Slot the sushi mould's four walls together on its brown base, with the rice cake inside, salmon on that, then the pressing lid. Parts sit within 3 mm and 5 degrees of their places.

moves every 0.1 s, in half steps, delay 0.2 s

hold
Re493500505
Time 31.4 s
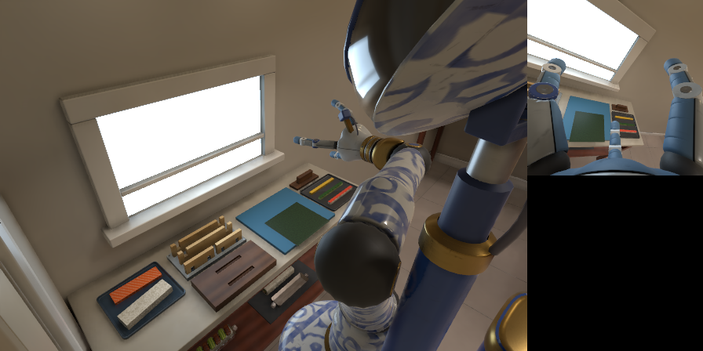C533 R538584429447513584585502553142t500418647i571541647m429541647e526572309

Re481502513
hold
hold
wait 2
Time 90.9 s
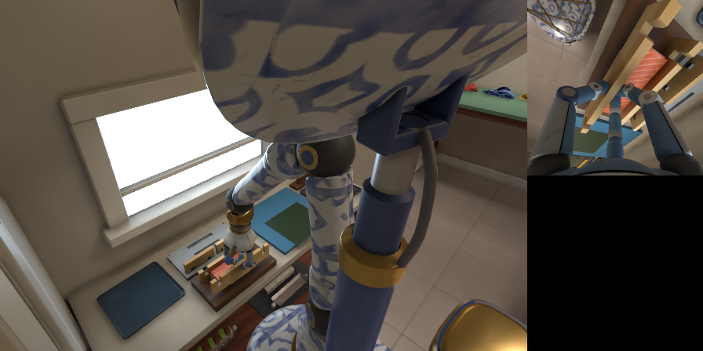C533 R479680407493599508431490572006t500480646i505503646m494503646e525561360

R499504502
R499504502
R499508502
R500510500
R500508500
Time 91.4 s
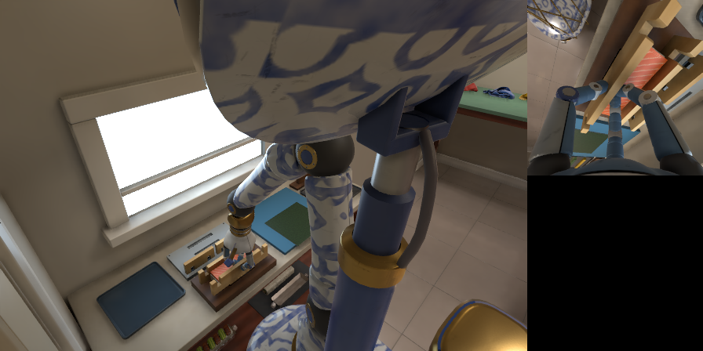C533 R479681408491599510431487571006t500480646i505503646m494503646e525561361

R500508500
R500508500
R500506500
hold
R500498500
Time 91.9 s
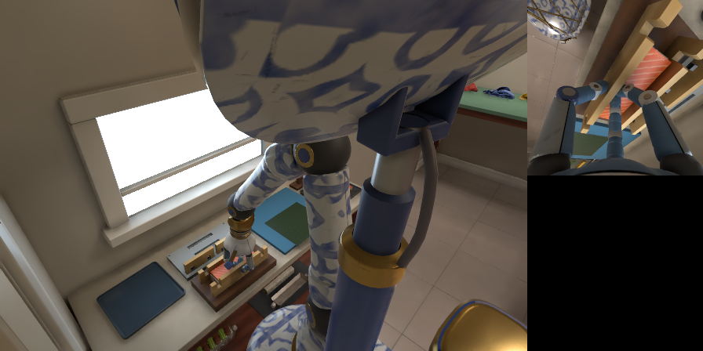C533 R479684408491599510431487571005t500480646i505504646m494503646e524562363

hold
R500500500
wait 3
Rt500513495i488492491m513492491
R500498500t500507497i497498496m503498496
Rt500500499i510505500m491505500
Rt500497500i514507501m486508501
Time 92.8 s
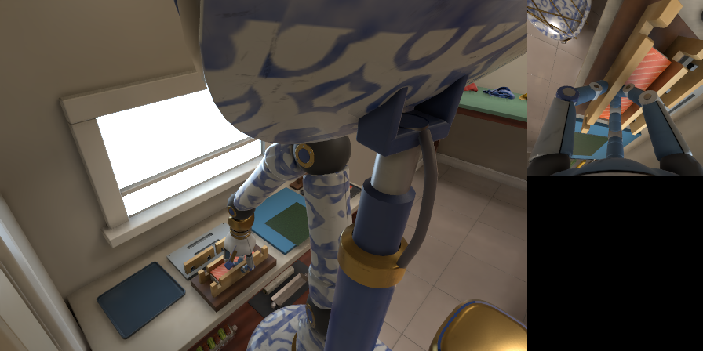C533 R479684408491599510431487571006t500480646i505504646m494504646e524562363

Rt500496501i514507502m486507502
Ri511505501
Rt500499500i504502500m496502500
Rm499500500
hold
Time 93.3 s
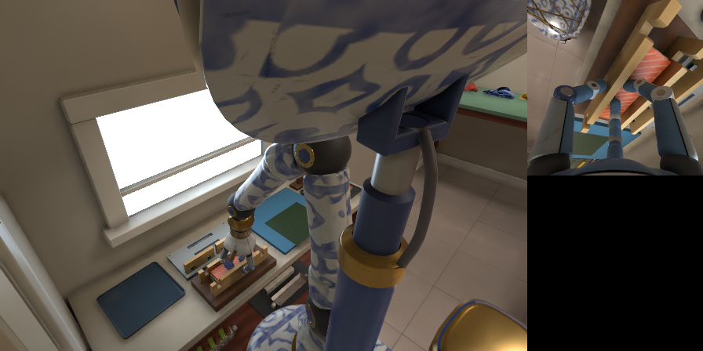C533 R479683408491599510431487571030t500477647i520512646m480512647e524562362

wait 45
R500482500
R499462502t500498500i501501500m498501500
R488450505
R473450511497500497500m499501500
R445468522495500496500
R419490534494500495500
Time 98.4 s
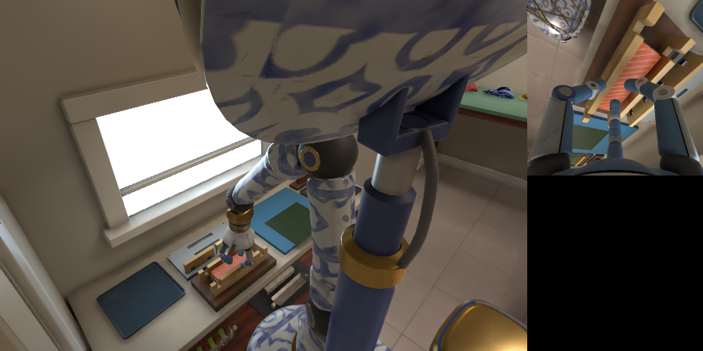C533 R477675409491599510431487571033t500476646i521512646m478512647e525561358

R404506542492502494500
R401516543492502494500
R409534536494502495500
R422548531495500496500
R448538522498500499500
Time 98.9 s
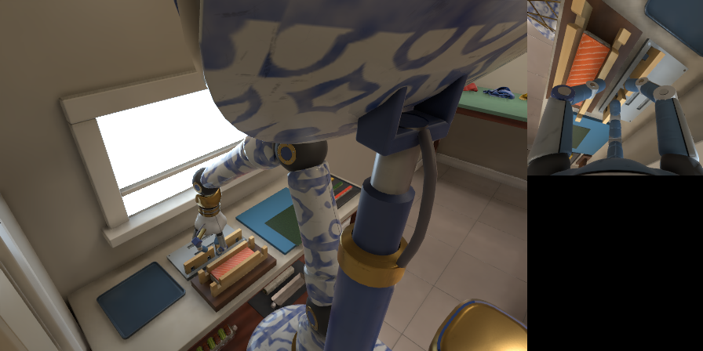C533 R456674417497600504431496572033t500475646i521513646m479513647e514568375

R475520511500500500500
R493508502
hold
hold
hold
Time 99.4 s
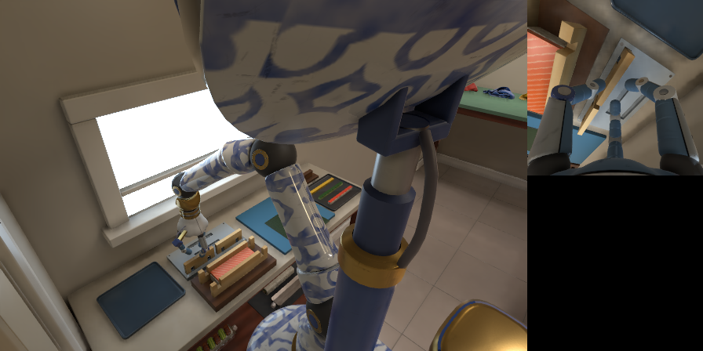C533 R444682422500600501431499572033t500475646i521513646m479513647e504577385

R500502500
R499508502
R500518503
R502524501
R500520500
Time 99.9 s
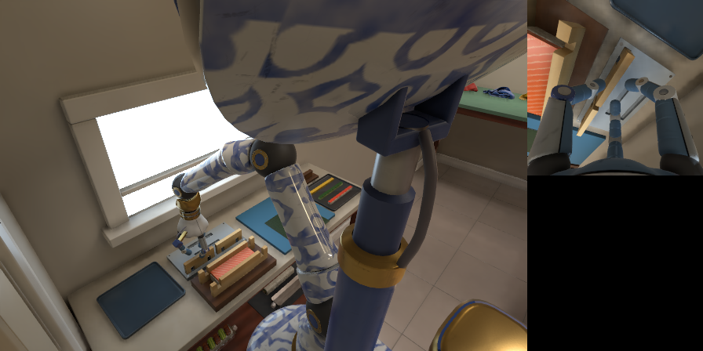C533 R444683422500600501431499572033t500475646i521513646m479513647e504577386

R500512500
hold
hold
Rt500502500i498499500m502498500
R500500500t500505500i496498500m504497500
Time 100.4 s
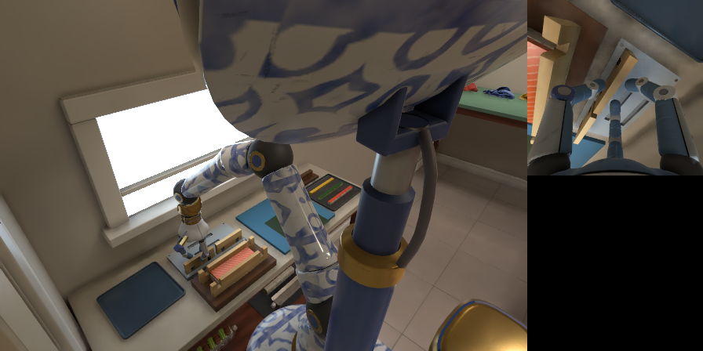C533 R444687422500600501431499572033t500475646i521513646m479513647e502579387

Rm504497500
Rt500505500i496497500m505498500
Rt500505500i496497500m505498500
Rt500505500i496497500m505498500
Rt500505500i496498500m505497500
Rt500499500i496497500m505497500
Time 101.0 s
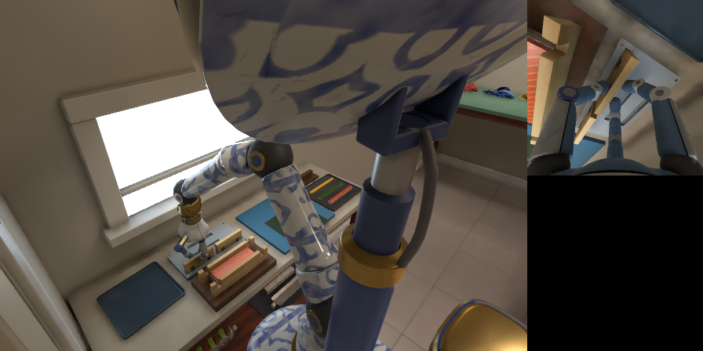C533 R444687422500600501431499572021t500482646i517510646m484510647e502579387

Ri495497500m505496500
Rm503497499
Ri495497499m500499499
Ri495497499
Ri495497500
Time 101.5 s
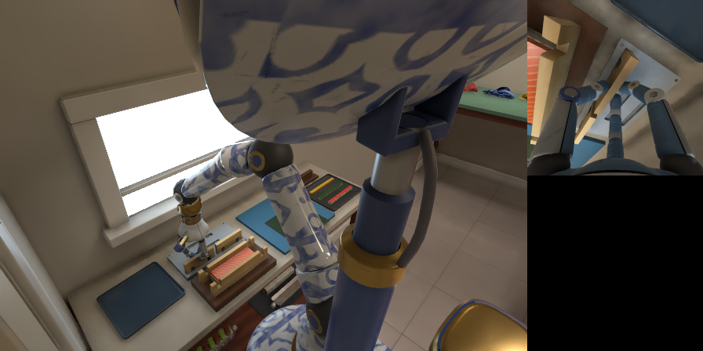C533 R444687422500600501431499572014t500481647i512507647m490507647e502579387

Ri496497500
Rt500505498i497497498m504497498
Rt500509496i493494494m509494495
Rt500513494i489492491m513492492
Ri490491492m511493494
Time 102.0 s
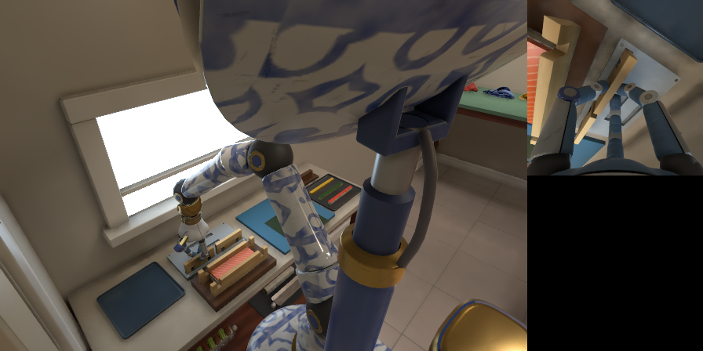C533 R444687422500600501431499572011t500481647i507506647m489507646e502579387

Rt500513495m509493495
Rm508493495
Rt500512495
R500500500
Ri492491494
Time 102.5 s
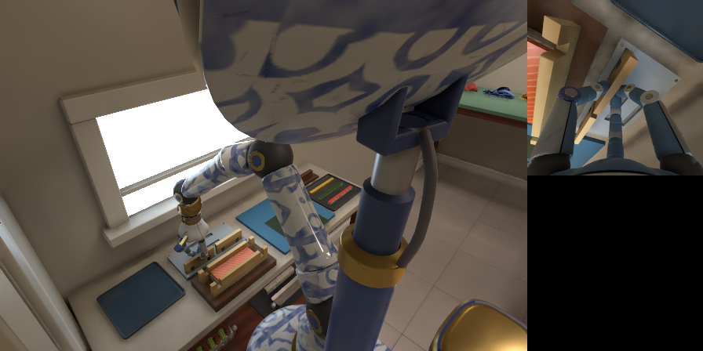C533 R444687422500600501431499572006t500482647i505505645m493505645e502579387

hold
R500494500
R500486500i492490493m507492495
R503468497500496500500
R504450493500488500500
R506434487500478500500i490492493m510493494
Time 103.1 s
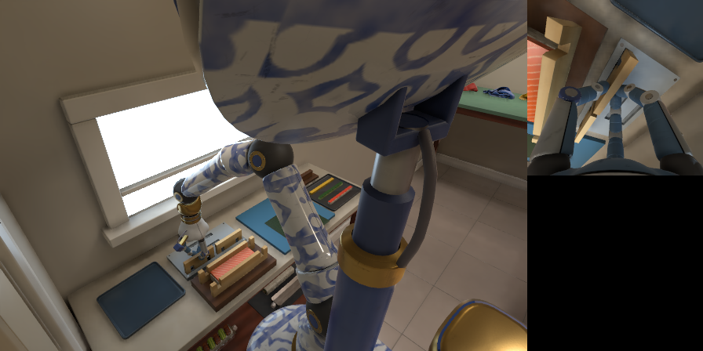C533 R444685422500600501431499572006t500482647i505505645m493505645e504578386

R509426484500472500500
R511428481501466498500
R512436479501464498500
R512454479500464497500
R512474479500464497500
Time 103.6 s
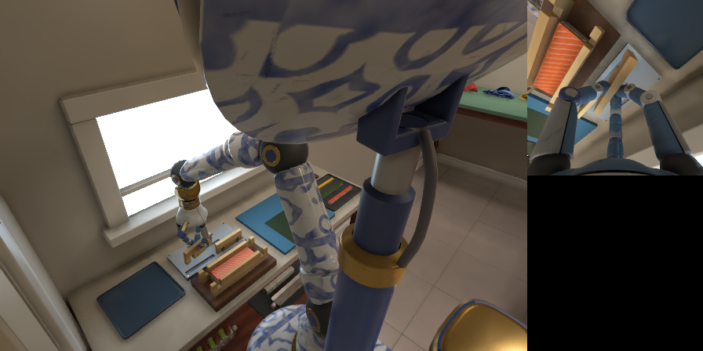C533 R446668419499600502417498555006t500482647i505505645m493505645e510571379

R511490481500464497500
R510498479500464497500
R510500479498464499500
R512500479498464499500
R512502479500464497500e514494496
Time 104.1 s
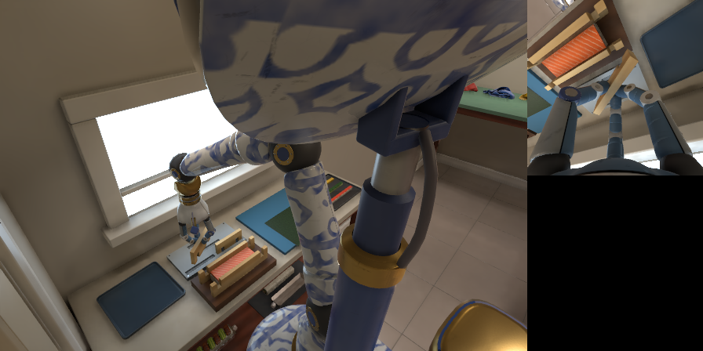C533 R449662413501600502403500523006t500482647i505505645m493505645e514568374

R511508481500464497500
R511522481500464497500
R510532479498464499500
R511524481498464499500
R511510481501464498500
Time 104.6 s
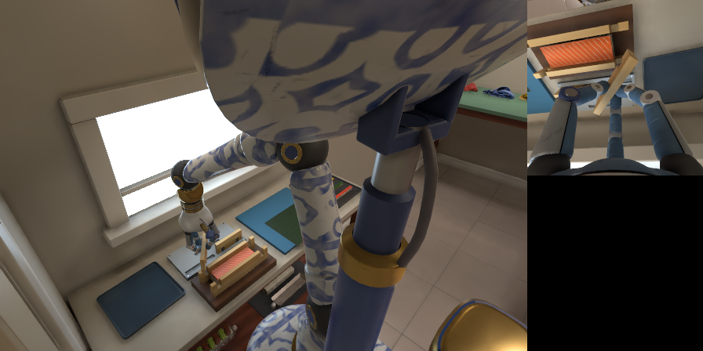C533 R452664407502600503401502488006t500482647i505505645m493505645e517566373

R512504479501464498500
R511502478500464497500
R511500481498464499500
R511498481498466499500
R510498482500470497500
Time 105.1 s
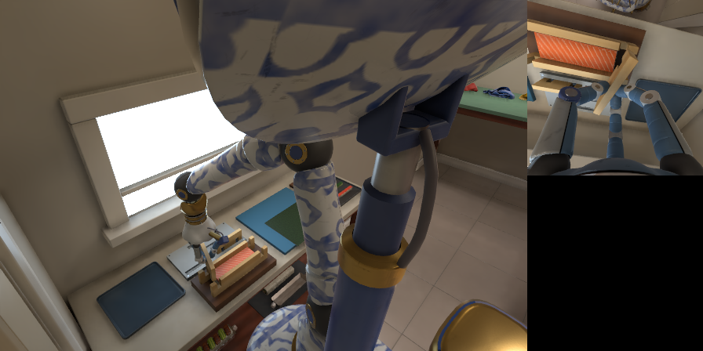C533 R455668401503600504411504455006t500482647i505505645m493505645e519565371

R507500485500474497500
R505500491498482499500
R504500495498492499500
R501500498500498500500
hold
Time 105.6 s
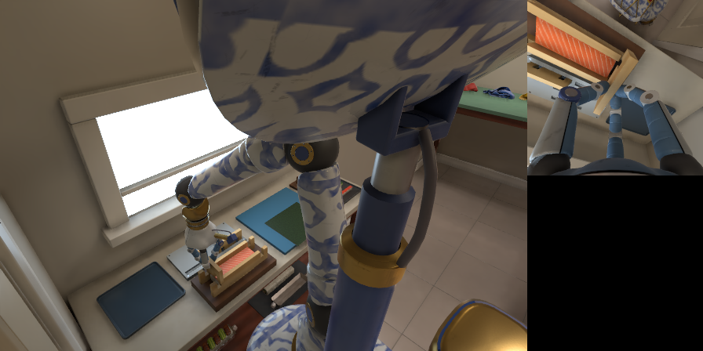C533 R458668397503600504426505433006t500482647i505505645m493505645e520564368

R501498498500500500500
hold
R500500500
R500504500502500501500
R498506499
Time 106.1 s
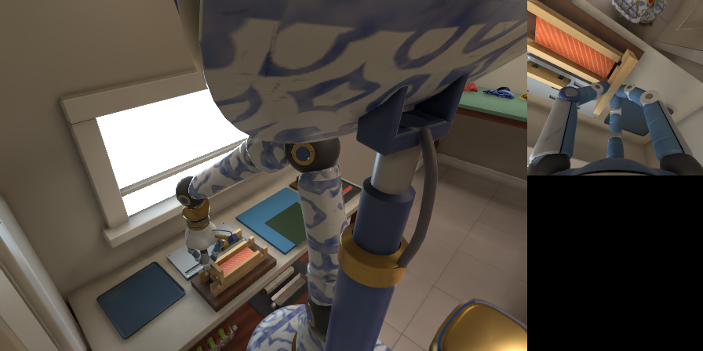C533 R458668397503600504427505432006t500482647i505505645m493505645e521564367

R500506497502500501500
R500506497504500501500
R500506497
R501508498
R500510500
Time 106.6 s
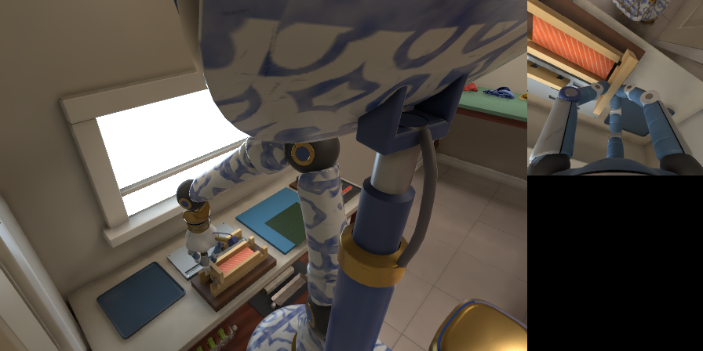C533 R458669396502600506427506432006t500482647i505505645m493505645e520564367

R500510500
R500508500
R500508500
R500510500
R500510500
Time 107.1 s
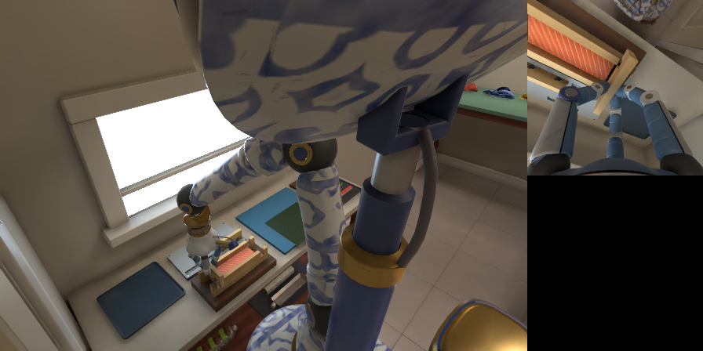C533 R458672396502600506427506432006t500482647i505505645m493505645e519564369

R500510500
R500510500
R500510500
R500510500
R500510500
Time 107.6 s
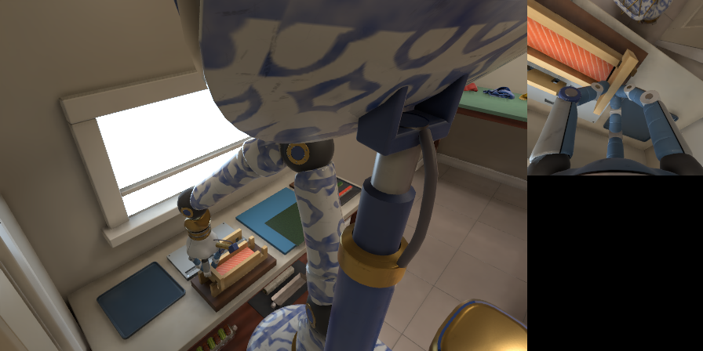C533 R458675396502600506427506432006t500482647i505505645m493505645e518565370

R500510500
R500510500
R500510500
R500508500
R500508500
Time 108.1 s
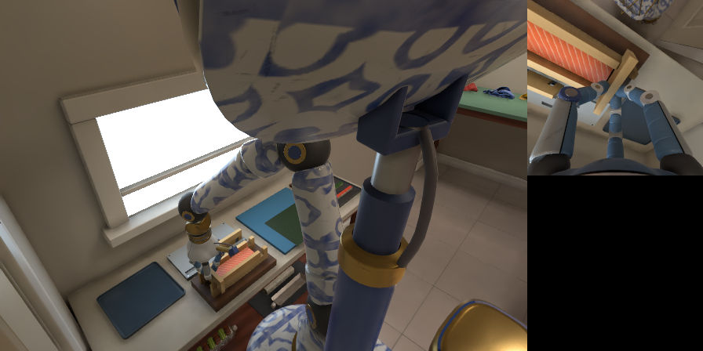C533 R458678396502600506427506432006t500482647i505505645m493505645e517566372

R500510500
R500510500
R500510500
R500510500
R500508500
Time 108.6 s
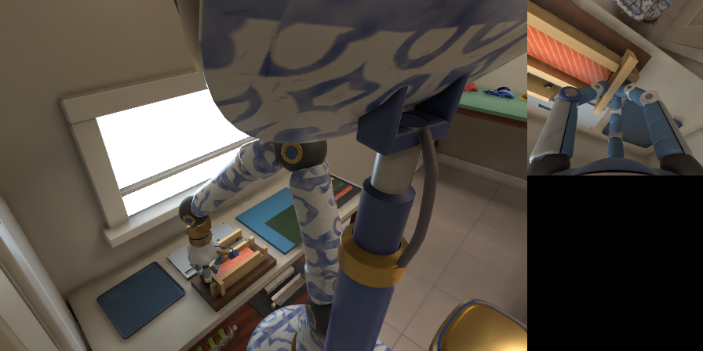C533 R457681396502600506427506432006t500482647i505505645m493505645e516567373

R501506498
R503504500
R500500500
hold
hold
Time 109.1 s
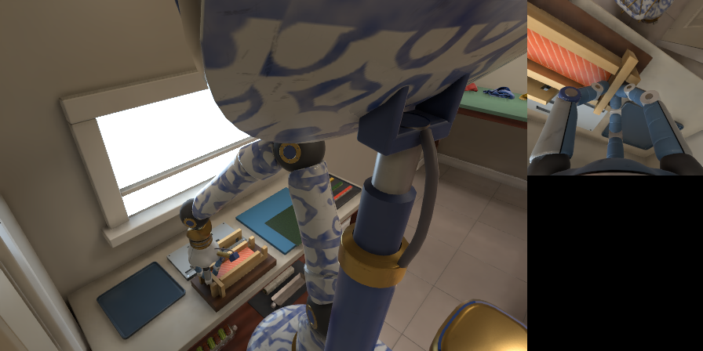C533 R458682396502600506427506432006t500482647i505505645m494505645e516567374

hold
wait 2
R502498501t500509496i492494494m508494495
Rt500504498i497498498m503498498
R500498500t500499500i501500500m499500500
Rt500499500i501500500m499501500
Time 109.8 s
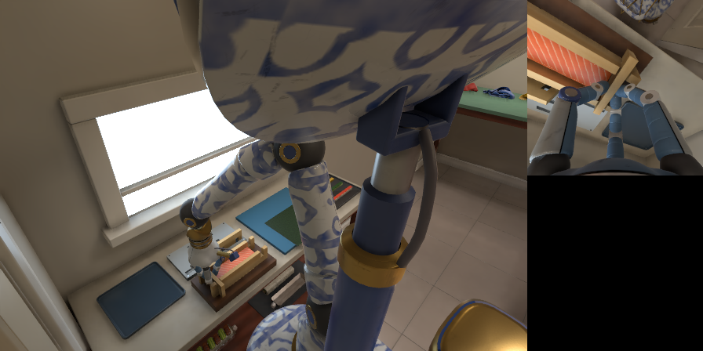C533 R458682396502600506427506432006t500482647i505505645m494505645e516567374

Rt500498500i501501500m498501500
Rt500498500i502501500m498501500
Rt500497500i503501500m497501500
hold
Rt500500499
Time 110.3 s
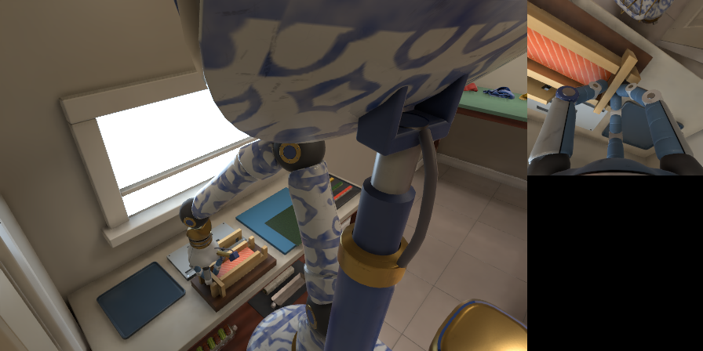C533 R457682396502600506427506432012t500479647i508507646m491507645e516567374

Rt500503500
Ri501501500
hold
Rt500501500i502501500m498501500
hold
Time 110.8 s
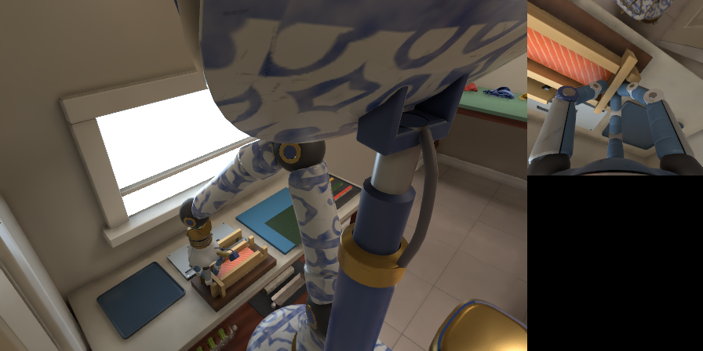C533 R458682396502600506427506432013t500480647i509507645m490507645e516567374

hold
Rm498501501
hold
R500492500
R502478501t500502500i501500501m499500501
R502470507499506502500t500496500i509504501m493504501
R503472515499514502500t500494500i510505501m491504501
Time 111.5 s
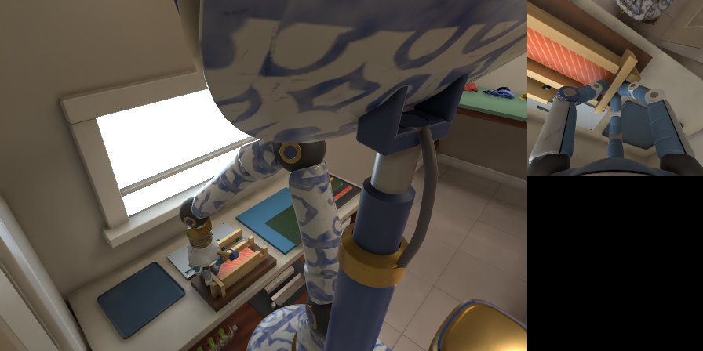C533 R457681396502600506427506432015t500480647i510508645m489508645e516567374

R503482524499522502500i510504501
R505494531499530502500
R506498536499534502500t500500499m497501500
R506500536502534501500
R506500536502534501500
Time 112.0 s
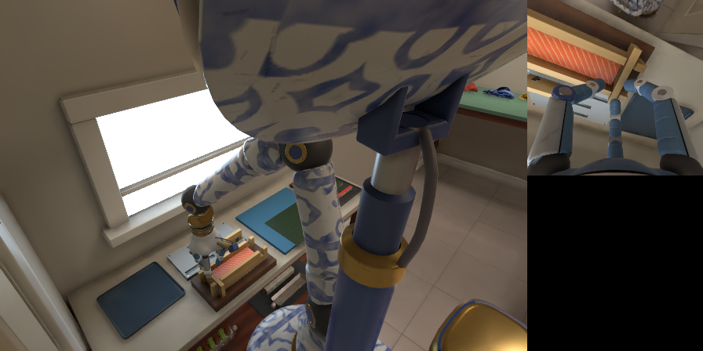C533 R459676401502600505417504445032t500475647i520512647m480512646e518566372

R506500536500536503500
R508500538499536502500
R508500538499534502500
R505500538500534503500
R505500538502536501500
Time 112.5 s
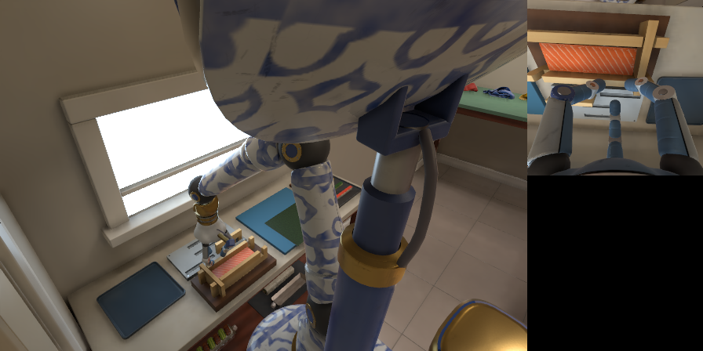C533 R460676411502600504403503476033t500475646i521512647m478512646e518567376

R506500536500536500500
R508500538499534502500
R508498538500534503500
R506500536500536503500
R506500536500536500500
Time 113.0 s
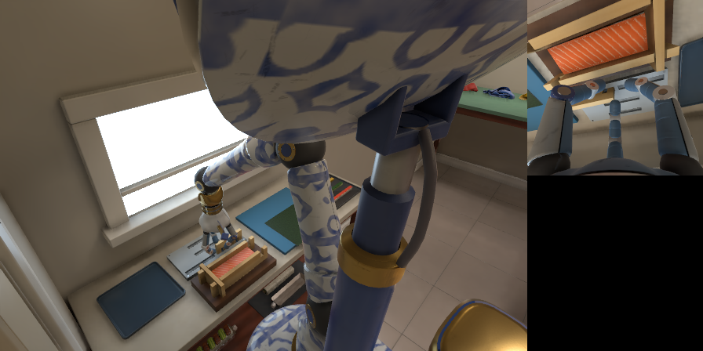C533 R462676422501600503400501509033t500475646i521512647m478512646e517569380

R505500538500534500500
R506500536499534502500
R508500538499536502500
R508508538500536500500
R506522536500534500500
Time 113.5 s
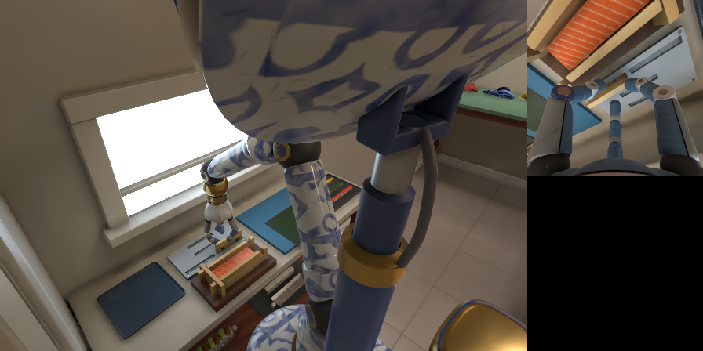C533 R464676433501600501411500545033t500475646i521512647m478512646e515573385

R506528534502532501500
R505526528502528501500
R503516521500520500500
R501506511500510500500
R502500504
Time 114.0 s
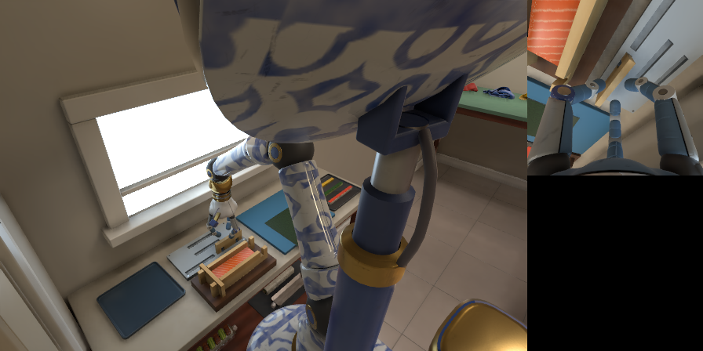C533 R466681442500600501427500569033t500475646i521512647m478512646e513577390

hold
hold
hold
R500502500500502503500
R500508500
R500516500
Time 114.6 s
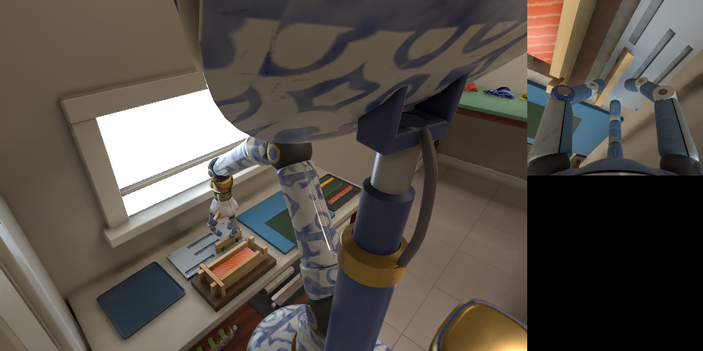C533 R466682443500600501430500572033t500475646i521512647m478512646e513578391

R500524500
R500520500
R501512498
hold
hold
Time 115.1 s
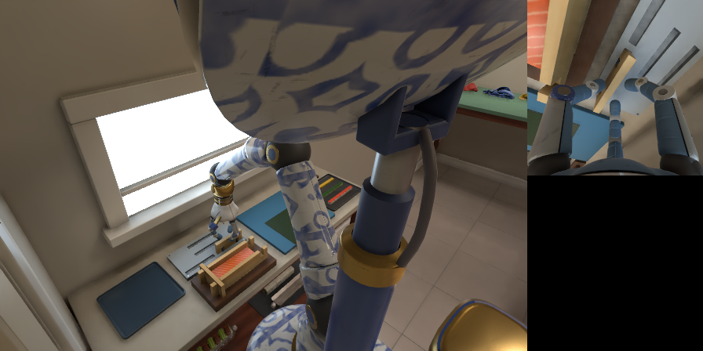C533 R466686443499600501431499573033t500475646i521512647m478512646e512579392

Rt500502500i497499500m502499500
R500500500t500504500i496498500m504498500
Ri495497500
Rt500504500i496497500m504498500
Rt500504500i495497500m504498500
Rt500504500i495497500m504498500
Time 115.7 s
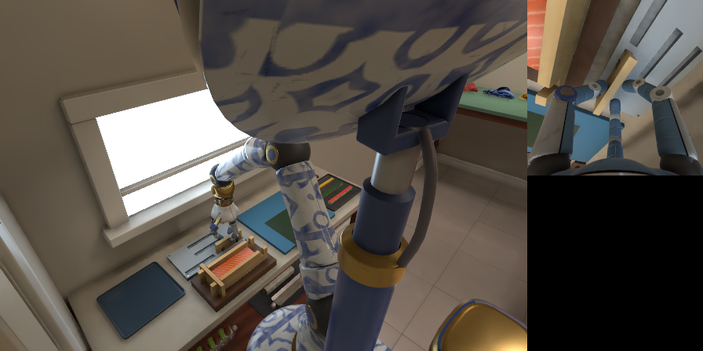C533 R466687443499600501431499572026t500479646i517510647m482511646e512579393

Rt500504500i495497500m504498500
Rt500499500i495497499m504498500
Rt500499500i495496499m504497500
Ri495496499m504497500
Ri500499500m504497500
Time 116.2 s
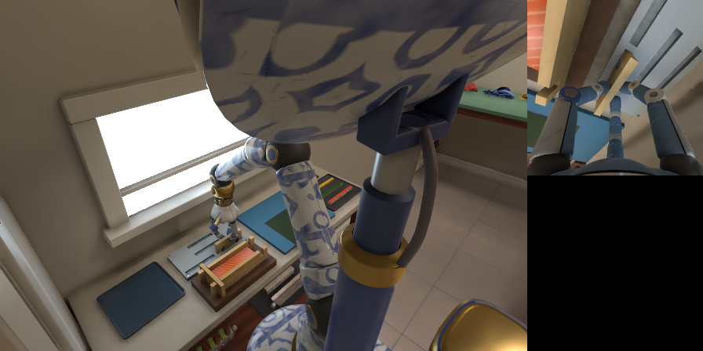C533 R466687443499600501431499572016t500481647i512507647m487508647e512579393

Rm504497500
Rm505497500
Rm505497500
Rm505496500
Rt500504498i496497498m504497497
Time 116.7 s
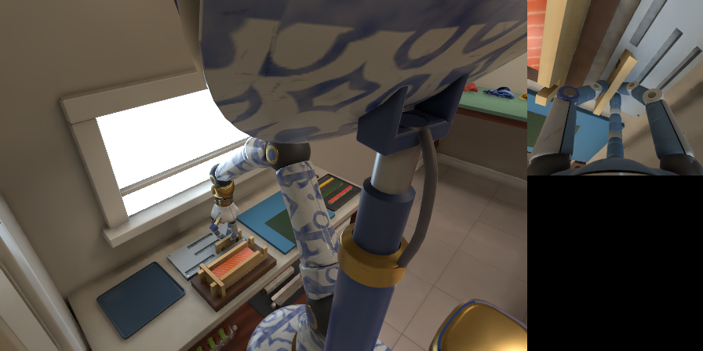C533 R466687443499600501431499572012t500480647i511506647m492506647e512579393

Rt500509497i490494495m508494494
Rt500513494i486492491m512491490
Ri488493493
Rt500512494i488492492
Rt500512495
hold
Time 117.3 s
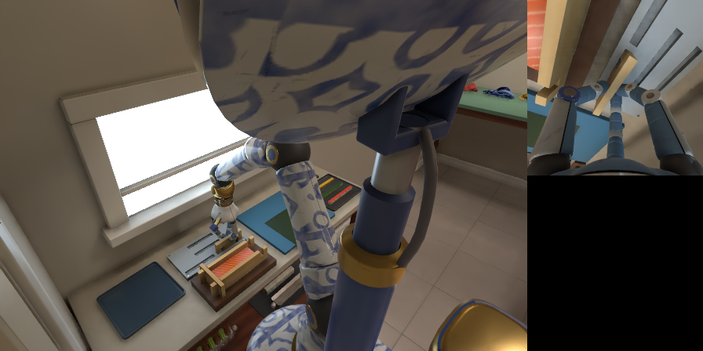C533 R466687443499600501431499572006t500482646i507505645m495505646e512579393

hold
R500496500
R500488500500502500500i489493493m510490493
R504468498500506500500
R508450496500512500500m512492492
R512434492500522500500
R516426490497530500500
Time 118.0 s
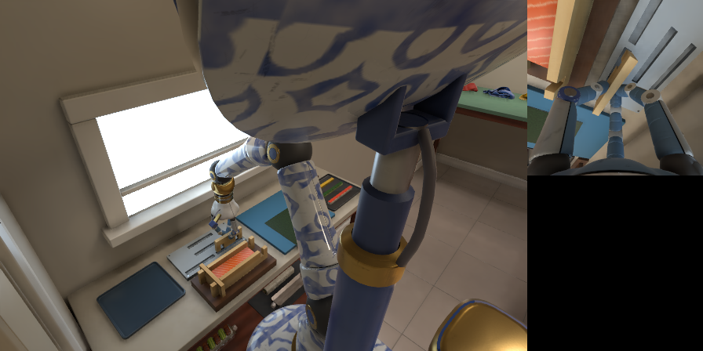C533 R467682443499600501433499575006t500481647i507505645m495504646e513578391

R519428487497534500500
R520436488497534500500
R520456488497536500500
R520476488498536499500
R520490488498536499500
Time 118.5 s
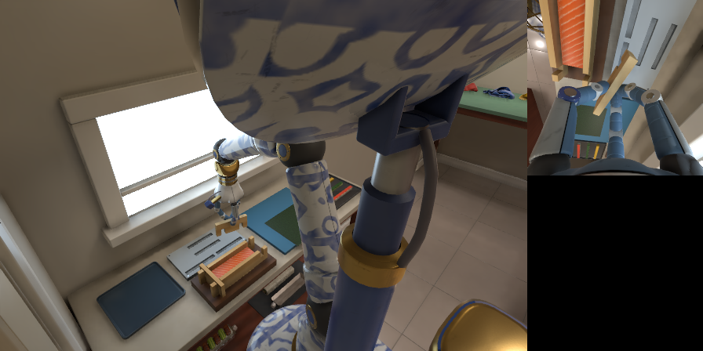C533 R471664440498600500458499591006t500482646i507505645m495505646e517570381

R520498488499536502500
R522500490499536502500
R520500488497536500500
R520500488497536500500
R520500488498536499500
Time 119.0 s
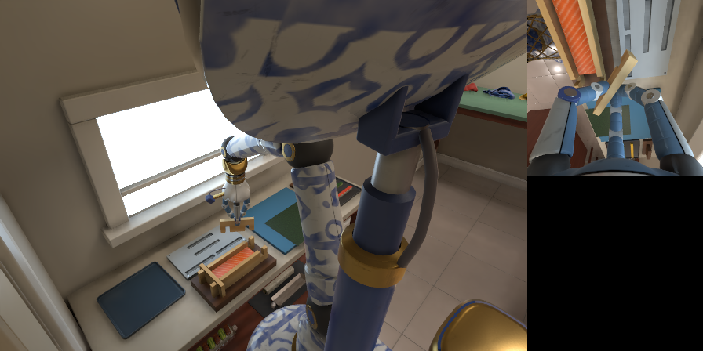C533 R478662436498600499496501600006t500482646i507505645m495505646e520566374

R522498487498536499500
R520498488497536500500
R520500488497536500500
R520500488498536499500
R520500488498536499500
